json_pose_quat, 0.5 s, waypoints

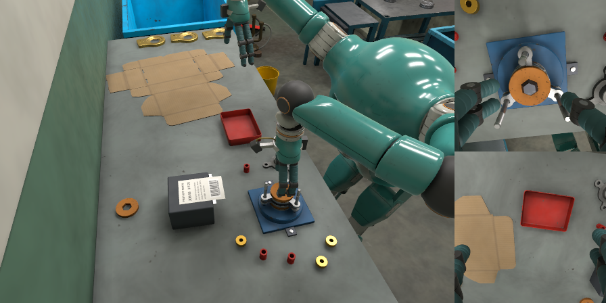R 400 -259 272, 0 0 -100, 0 100 0, 126, tips 0 -75 146, 12 74 147, -12 74 147. L 451 124 116, 1 1 -100, -35 -94 -1, 65, tips 0 42 145, 12 -41 147, -12 -41 146. Base. Camera 772 549 715, -27 -66 -70, -92 40 -1
{"right": {"position": [0.400, -0.259, 0.272], "rotation": [0.000, -0.001, -1.000, 0.000], "gripper": 0.126, "thumb": [0.000, -0.075, 0.146], "index": [0.012, 0.074, 0.147], "middle": [-0.012, 0.074, 0.147]}, "left": {"position": [0.451, 0.124, 0.116], "rotation": [0.005, -0.984, 0.178, -0.004], "gripper": 0.065, "thumb": [0.000, 0.042, 0.145], "index": [0.012, -0.041, 0.147], "middle": [-0.012, -0.041, 0.146]}, "base": [0.000, 0.000, 0.000]}

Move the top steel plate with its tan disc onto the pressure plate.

{"left": {"position": [0.451, 0.123, 0.066], "gripper": 0.059, "thumb": [0.000, 0.037, 0.145], "index": [0.012, -0.038, 0.147], "middle": [-0.012, -0.038, 0.146]}}
